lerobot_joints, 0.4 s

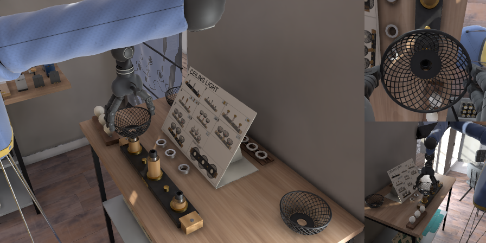R joints 102 26 -112 127 -71 -1 8, 562 -54 178, 1 0 -100, -100 -1 -1, 142, tips 0 -84 177, 15 81 178, -15 82 179. Torso joints 828. Base. Camera 179 -1085 877, 42 72 -55, 86 -51 -2
{"j1.pos": 102.4, "j2.pos": 26.3, "j3.pos": -111.8, "j4.pos": 127.2, "j5.pos": -70.5, "j6.pos": -1.5, "j7.pos": 8.3, "grip.pos": 93, "thumb_x.pos": 0.0, "thumb_y.pos": -83.6, "thumb_z.pos": 176.8, "index_x.pos": 15.2, "index_y.pos": 80.9, "index_z.pos": 178.0, "middle_x.pos": -15.2, "middle_y.pos": 81.7, "middle_z.pos": 178.6, "t1.pos": 828.4, "forward.pos": 0.0, "left.pos": 0.0, "turn_left.pos": 0.0}

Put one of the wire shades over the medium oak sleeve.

{"j1.pos": 101.4, "j2.pos": 26.1, "j3.pos": -112.3, "j4.pos": 126.7, "j5.pos": -70.3, "j6.pos": -2.6, "j7.pos": 7.8, "grip.pos": 84, "thumb_x.pos": 0.0, "thumb_y.pos": -74.2, "thumb_z.pos": 179.4, "index_x.pos": 15.2, "index_y.pos": 71.6, "index_z.pos": 180.0, "middle_x.pos": -15.2, "middle_y.pos": 75.0, "middle_z.pos": 180.4, "t1.pos": 828.4, "forward.pos": 0.0, "left.pos": 0.0, "turn_left.pos": 0.0}
